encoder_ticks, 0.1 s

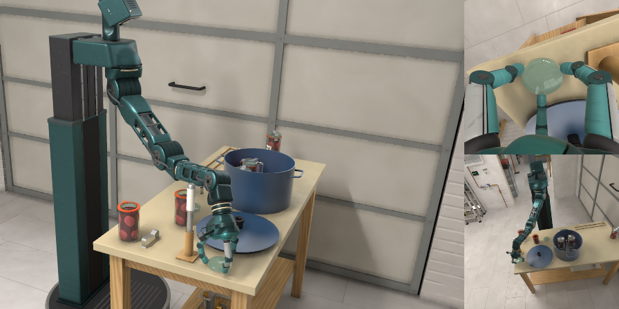R joints 32 56 42 -14 -61 -157, 603 -355 21, 0 0 -100, -62 79 0, 67, tips 0 -40 152, 37 21 152, -36 21 152. Torso joints 540. Base. Camera 958 -1524 793, -26 91 -33, 95 30 7
2412,2681,2530,1884,1357,258,67,0,-40,152,37,21,152,-36,21,152,540,0,0,2048

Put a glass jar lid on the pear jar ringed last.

2412,2681,2517,1882,1370,261,52,0,-33,150,26,15,150,-25,14,150,561,0,0,2048
